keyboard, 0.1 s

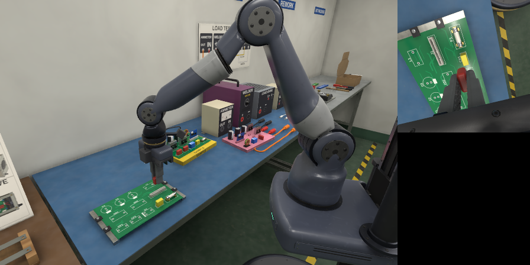R -126 418 587, -1 100 1, 71 1 -70, 12. Base. Camera 540, 0 41 91, 100 -1 0

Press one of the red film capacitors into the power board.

> a16 f5 s17 x12
